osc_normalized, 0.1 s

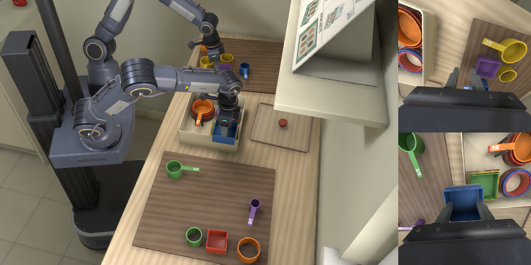R 535 -221 143, 0 0 -100, 31 95 0, 58. L 552 156 124, 18 -2 -98, 7 100 -1, 29. Base. Camera 350 -1082 1143, 6 65 -76, 100 -10 0

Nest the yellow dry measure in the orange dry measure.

[0.010, 0.070, -0.002, 0.000, 0.000, 0.000, -0.12, -0.016, 0.124, 0.002, 0.001, 0.039, 0.001, 0.48, 0.000, 0.000, 0.000]
